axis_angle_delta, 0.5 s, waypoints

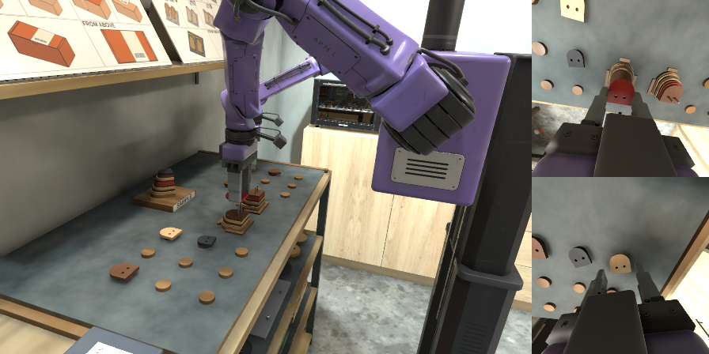R 535 -303 57, -1 0 -100, 40 -92 0, 52. L 419 80 103, 1 0 -100, 1 -100 0, 44. Base. Camera 120 809 443, 29 -89 -36, -95 -32 4

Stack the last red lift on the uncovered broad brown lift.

right position: 0.0 0.0 -2.0; rotation: -0.31 -0.95 0.03 0.5
left position: -0.2 0.0 -3.8; rotation: -0.32 -0.49 0.81 0.3; gripper: 4.1
base: 0.0 0.0 0.0
